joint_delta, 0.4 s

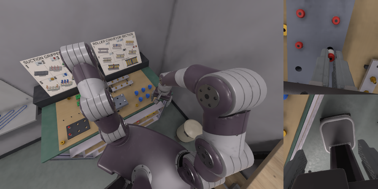R joints -38 19 9 110 0 43 38, 348 36 1062, 0 0 -100, 0 -100 0, 94. L joints 48 16 27 114 -1 23 -85, 272 424 970, -1 0 -100, 62 79 -1, 12. Torso joints 764. Base. Camera 7 29 1628, 51 21 -83, 38 -92 0

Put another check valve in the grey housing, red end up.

L498506505499500490503488 B500500500
